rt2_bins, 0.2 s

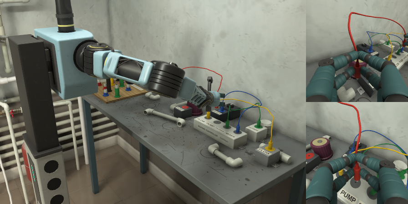R 596 -293 1015, 84 40 -37, 47 -87 12, 0, tips 18 -6 127, 19 4 127, -19 12 131, -19 -12 131. L 586 19 1012, 77 -62 -16, -61 -79 11, 0, tips 18 6 128, 19 -4 127, -19 -11 130, -19 13 130. Base. Camera -322 -1155 1511, 51 77 -38, 83 -56 -2

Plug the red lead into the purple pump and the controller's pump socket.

0 130 127 121 141 112 108 255 128 128 128 128 128 128 128 128 128 128 128 128 131 108 122 130 118 151 255 128 128 128 128 128 128 128 128 128 128 128 128 128 128 128
